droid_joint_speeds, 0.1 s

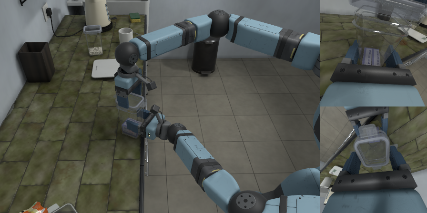R joints 93 40 -92 77 92 -90 66, 716 -316 974, 0 0 -100, 48 88 0, 76. L joints 66 -18 -96 50 -32 -44 -71, 703 -309 875, 88 -48 0, -48 -88 0, 65. Torso joints 217. Camera 637 491 1600, -3 -77 -64, -100 3 1

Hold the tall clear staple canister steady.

[-0.04, 0.01, 0.00, 0.01, -0.02, 0.03, 0.01, 0.28, 0.00, 0.00, 0.00, -0.01, 0.00, 0.00, 0.00, 0.41, 0.000]
